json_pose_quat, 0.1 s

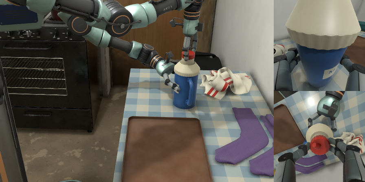R 650 -63 232, 1 1 -100, 62 79 1, 42, tips 0 -29 145, 12 30 146, -12 30 146. L 650 -57 95, 49 -82 -30, -86 -51 0, 88, tips 0 55 145, 12 -50 147, -12 -51 147. Base. Camera 135 -1144 741, 23 83 -50, 96 -27 0
{"right": {"position": [0.650, -0.063, 0.232], "rotation": [0.003, 0.326, 0.945, 0.006], "gripper": 0.042, "thumb": [0.000, -0.029, 0.145], "index": [0.012, 0.030, 0.146], "middle": [-0.012, 0.030, 0.146]}, "left": {"position": [0.650, -0.057, 0.095], "rotation": [0.291, 0.699, -0.399, 0.517], "gripper": 0.088, "thumb": [0.000, 0.055, 0.145], "index": [0.012, -0.050, 0.147], "middle": [-0.012, -0.051, 0.147]}, "base": [0.000, 0.000, 0.000]}

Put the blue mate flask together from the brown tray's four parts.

{"right": {"position": [0.650, -0.062, 0.231], "rotation": [0.004, 0.493, 0.870, 0.005], "gripper": 0.027, "thumb": [0.000, 0.002, 0.131], "index": [0.012, 0.003, 0.137], "middle": [-0.012, 0.004, 0.137]}, "left": {"rotation": [0.292, 0.699, -0.399, 0.517], "gripper": 0.073, "thumb": [0.000, 0.023, 0.143], "index": [0.012, -0.023, 0.144], "middle": [-0.012, -0.024, 0.145]}}
